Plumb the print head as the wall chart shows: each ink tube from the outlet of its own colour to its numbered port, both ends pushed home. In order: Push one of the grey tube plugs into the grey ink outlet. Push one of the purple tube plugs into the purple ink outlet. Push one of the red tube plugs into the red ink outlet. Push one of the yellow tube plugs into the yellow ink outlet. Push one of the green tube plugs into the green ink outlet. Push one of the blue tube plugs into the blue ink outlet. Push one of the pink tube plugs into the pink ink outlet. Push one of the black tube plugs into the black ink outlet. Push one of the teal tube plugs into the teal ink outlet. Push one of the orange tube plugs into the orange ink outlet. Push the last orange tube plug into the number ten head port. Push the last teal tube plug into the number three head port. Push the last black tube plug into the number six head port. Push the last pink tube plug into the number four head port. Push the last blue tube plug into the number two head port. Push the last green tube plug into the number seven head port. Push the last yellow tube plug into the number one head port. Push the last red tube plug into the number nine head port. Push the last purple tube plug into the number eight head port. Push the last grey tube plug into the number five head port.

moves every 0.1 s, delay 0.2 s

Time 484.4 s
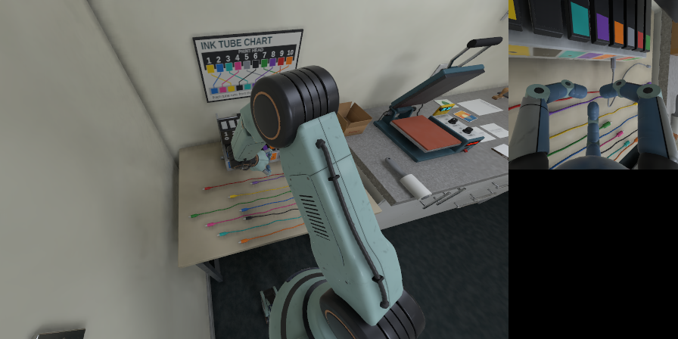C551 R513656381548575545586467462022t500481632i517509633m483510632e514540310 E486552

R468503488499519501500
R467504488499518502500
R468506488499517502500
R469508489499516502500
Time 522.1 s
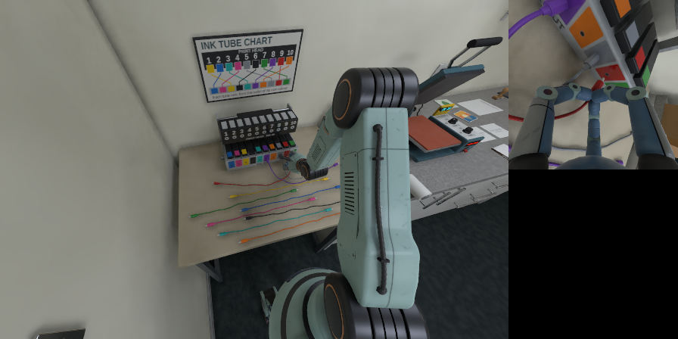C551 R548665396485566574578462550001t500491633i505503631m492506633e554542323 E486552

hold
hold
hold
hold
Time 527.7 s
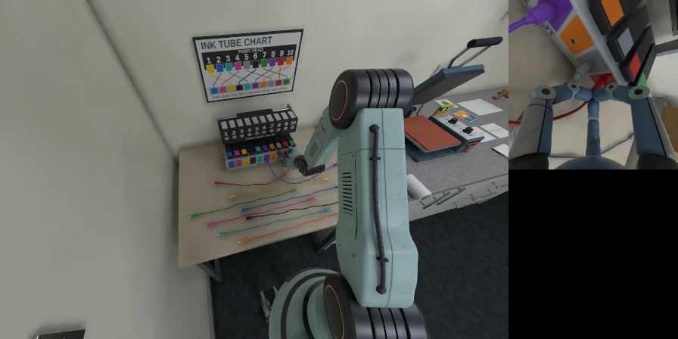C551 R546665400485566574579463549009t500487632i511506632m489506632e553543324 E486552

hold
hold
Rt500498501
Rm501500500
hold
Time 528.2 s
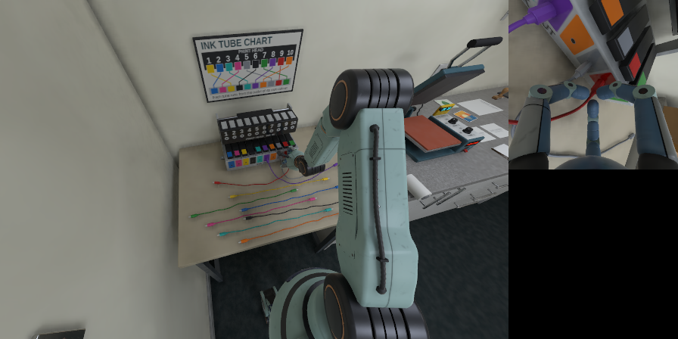C551 R546665400485566574579463549014t500485632i513507633m487507633e553543324 E486552

hold
R500493496t500496501i502501500m498501500
R500486491t500492501i505503500m495503500
R496480486500497500500t500492501
R491478482500494500500t500495500i505503500m495503500
R485483481499490499500t500500499
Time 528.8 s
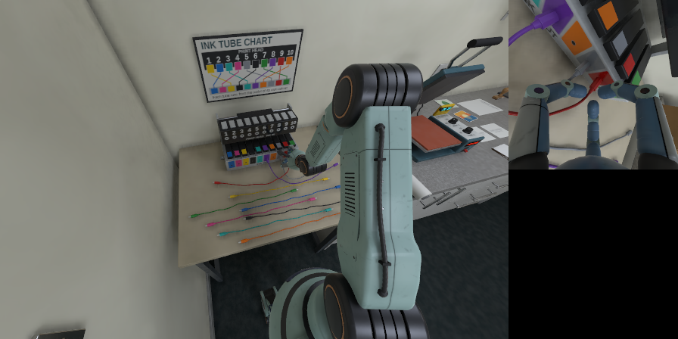C551 R546659396484566574578463550023t500478633i516509632m484509633e553538320 E486552

R480491482498485499500
R478496484498482500500
R478499484498482500500
R478501484497482499500
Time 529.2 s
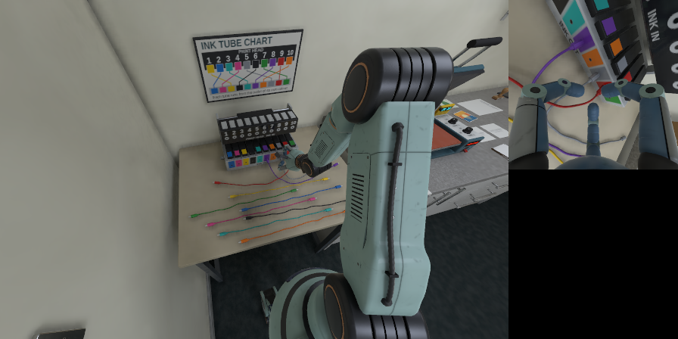C551 R537654388471567568566463566028t500478632i519511632m481511633e553532314 E486552

R477501485497482499500
R477501486498482499500
R477501486498482499500
R478501486498482499500
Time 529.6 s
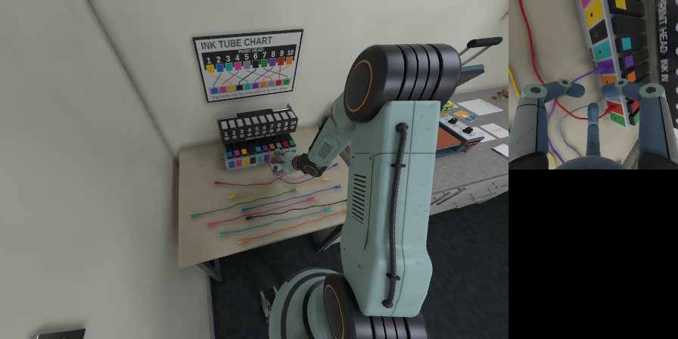C551 R526655380454571554542464583028t500478632i519511633m481511633e552531313 E486552

R477502486498482499500
R477502486499482499500
R477502485499482499500
R477502485498482499500
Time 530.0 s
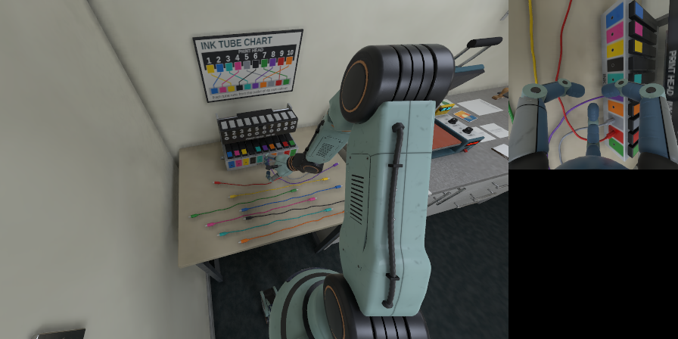C551 R516655374444572540521465591028t500478632i519511633m481511633e550532314 E486552

R477502485498482498500
R477503485499482498500
R478503485499482498500
R478503486499482498500
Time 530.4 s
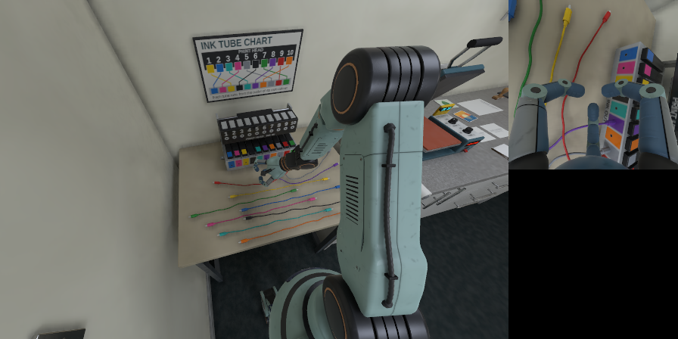C551 R505657366437575520491467594028t500478632i519511633m481511633e547533314 E486552

R478503486500482498500
R477504485500482498500
R477505485499482498500
R480507487499484499500
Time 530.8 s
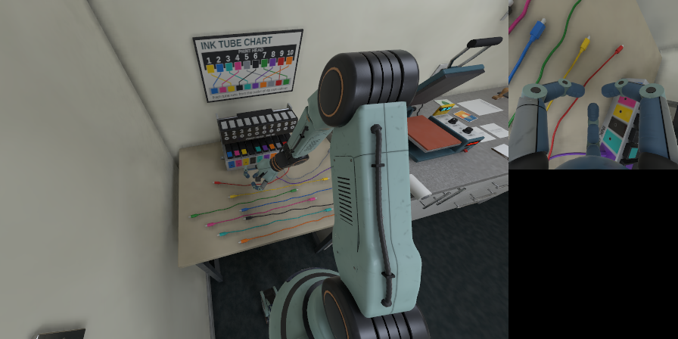C551 R495658359437577503465468588028t500478632i519511633m481511633e542534316 E486552

R482508489500486499500
R483510490500488499500
R484513491500490499500
R488513494500493499500
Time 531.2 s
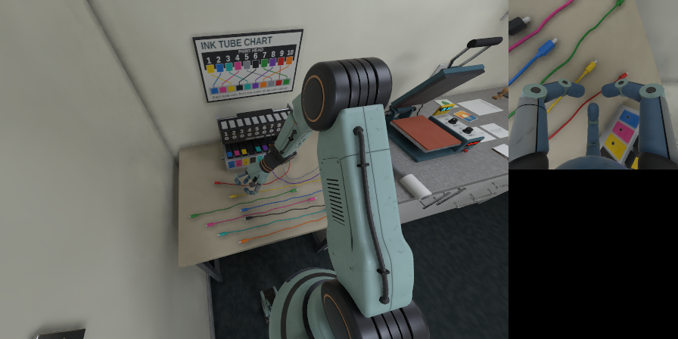C551 R488662354439578491448469580028t500478632i519511633m481511633e536538318 E486552

R493511496
R497507498500499500500
hold
hold
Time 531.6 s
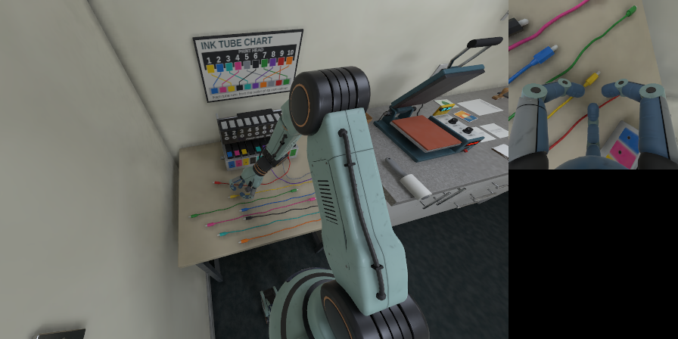C551 R484667352440579486443470576028t500478632i519511633m481511633e533542320 E486552

R500500500
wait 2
R495504498t500502500i498499499m502499499
R490508496t500504498i495497497m505497497
R490511496t500502499i498499499m502499499
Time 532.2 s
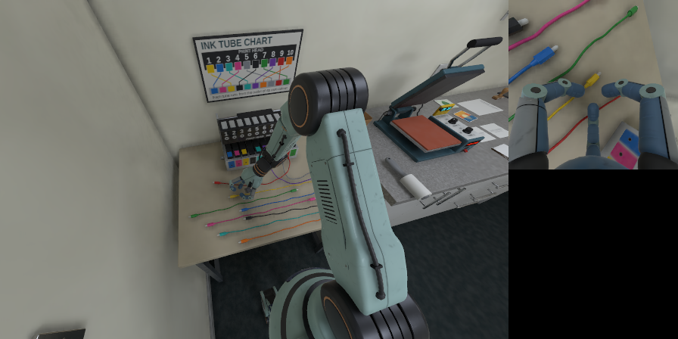C551 R483668351440579486443470576026t500479632i518510632m482511632e532542321 E486552

R493512497t500500501i500500501m500500501
R497511498
R499509499t500499501
R500507499
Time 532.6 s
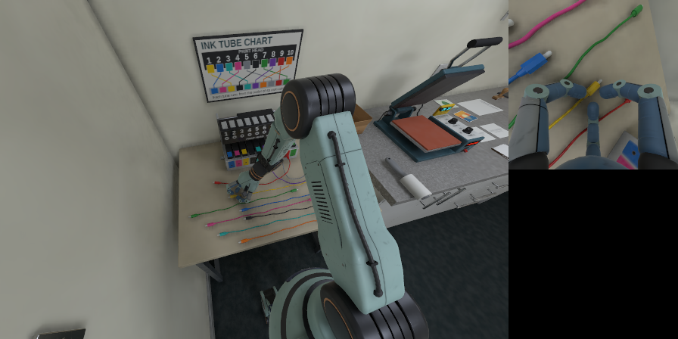C551 R480672350440579486443470576024t500480633i517510632m483510632e530546322 E486552

R500505500
hold
Rm499500500
hold
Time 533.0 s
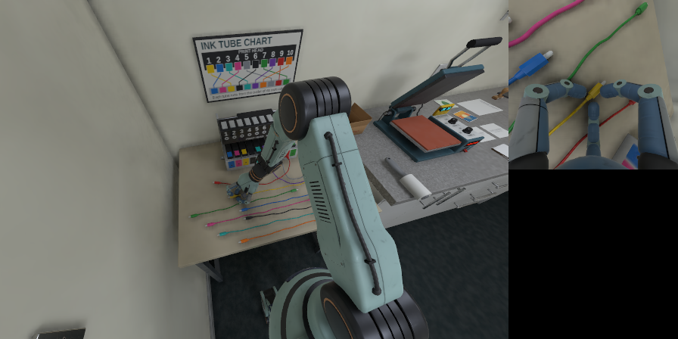C551 R480673350441579486443470576023t500480632i517510632m483511632e529547323 E486552

Rt500498501m498499500
Rt500504501i496498500m503497500
hold
Rt500505500i496498500
Rt500505500i496498500m504497500
Rt500504500i496498500
R499503501t500504500i496497500m503497500
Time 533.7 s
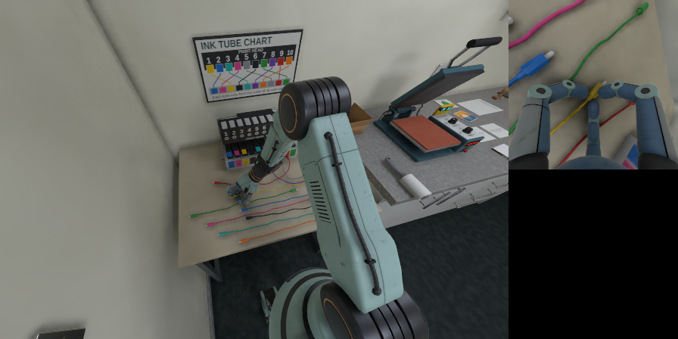C551 R480674350441579486443470576014t500485632i513508633m487508632e529547323 E486552

Rt500504500i496497500m504497500
Rt500505500i496497500
Rt500502500i499500500m499500500
Rt500504497i494497496m505496496
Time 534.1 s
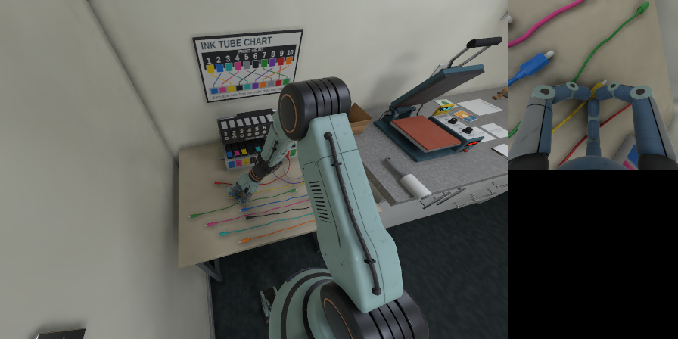C551 R480674350440579486443470576007t500488633i510505633m490507633e529547323 E486552

Rt500504497
hold
hold
R498500501
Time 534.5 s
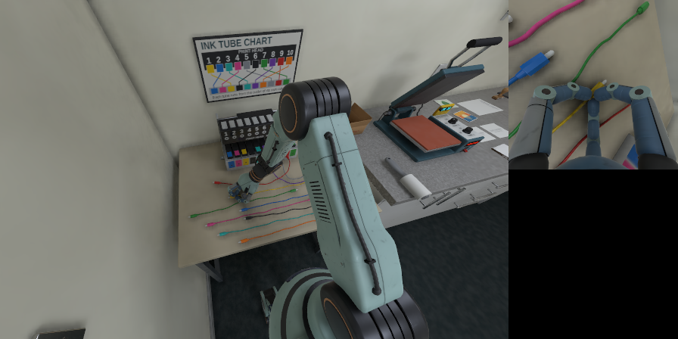C551 R480674350440579486443470576005t500489633i508505631m490506633e529547323 E486552

R498497501
R499493500
R500491500t500505497i496498498m506496496
R500491500i496498498m506496496
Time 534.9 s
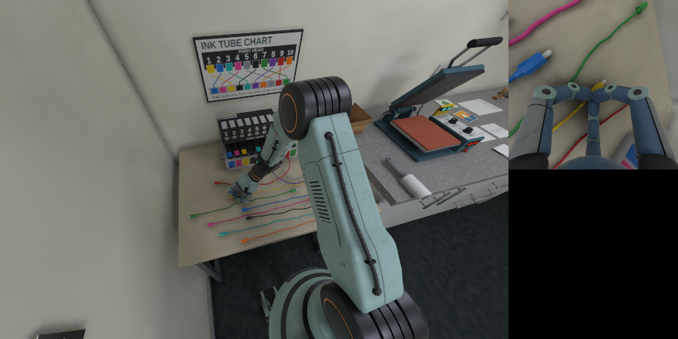C551 R480672350440579487443470576002t500490632i506503630m491506632e529546322 E486552

R500493500t500505497m507495496
R500496500t500506496i495497497m508495494
Rm509494494
Rt500507496i494496496m509494493
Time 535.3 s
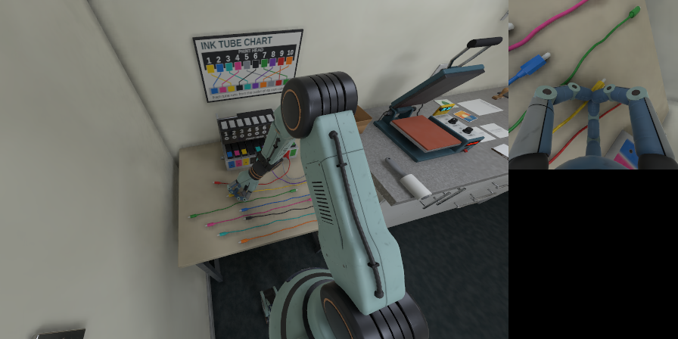C551 R480669350440579487443469576001t500490632i505503630m491506633e530544321 E486552

Rt500508495i493496495m510493492
R502500500
R510500502
R519499505
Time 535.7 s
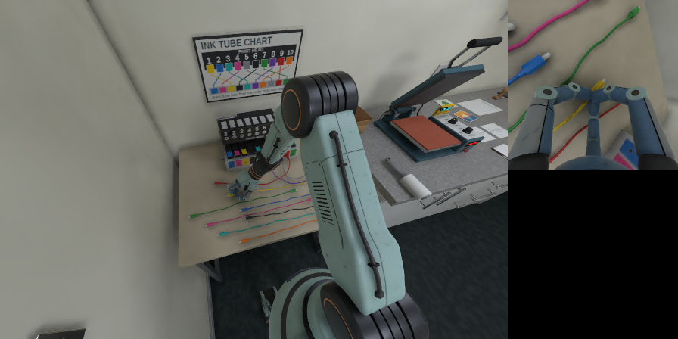C551 R481669350440579487443469576001t500490633i505503630m491506633e530544321 E486552

R524494509500503500500
R523489511500506500500
R515488510500511501500
R506489509500516502500
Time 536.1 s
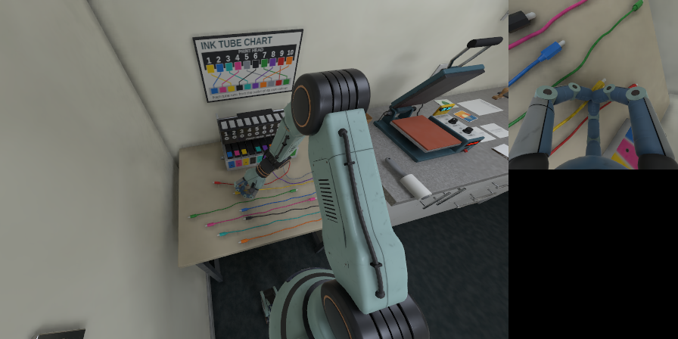C551 R490667353439579489446469579001t500490633i505503630m491506633e536541321 E486552

R502489508500519501500
R502489507500519501500
R502489507500519502500
R502490507500519502500
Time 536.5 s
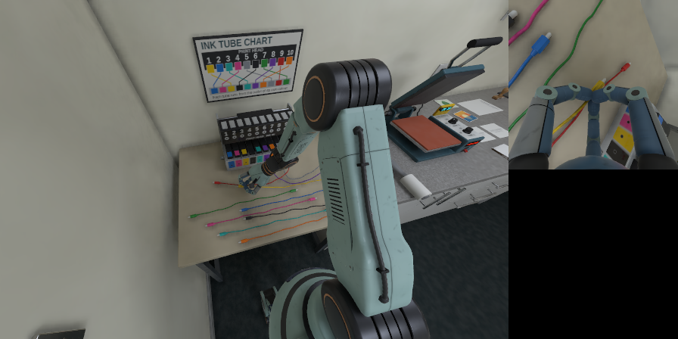C551 R491662358437577506470468590001t500490633i505503630m491506633e538536317 E486552

R502491508501518501500
R502492509501518501500
R502493510501519501500
R503495510501519501500
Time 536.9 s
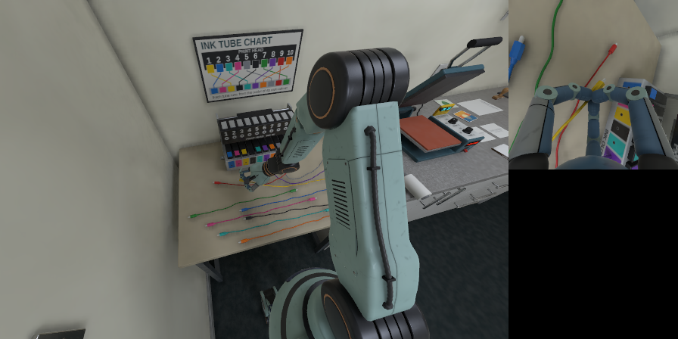C551 R493658362439576524497467595001t500490633i505503630m491506633e538532312 E486552

R503498511501519501500
R503502511501519501500
R502505510501519501500t500509494i492495494m511493491
R502507510502519501500t500510493i491494493m513492490
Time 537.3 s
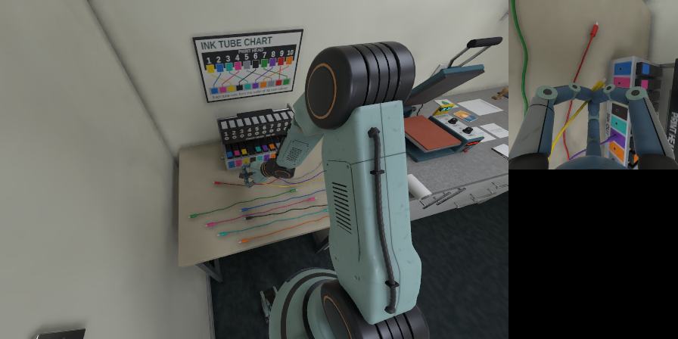C551 R494657367448575541524467591001t500490633i505503630m491506633e536530310 E486552

R502508510502519501500t500511492i489494491m514491488
R502507509502519501500i489493491m515490488
R502507509501519501500
R501507510501519501500
